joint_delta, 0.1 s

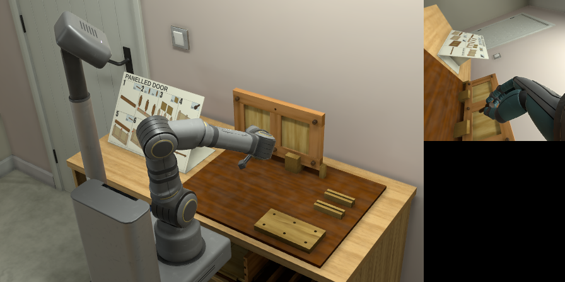R joints -3 -18 -37 134 -113 -57 45, 405 -48 247, 56 11 -82, 46 78 42, 7, tips 13 28 104, 20 47 105, 5 48 105. Torso joints 574. Base. Camera -887 -927 1269, 65 53 -54, 60 -80 -6

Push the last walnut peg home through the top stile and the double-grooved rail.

R442533481523691505317493t502513496i498493498m500494497 B500500500
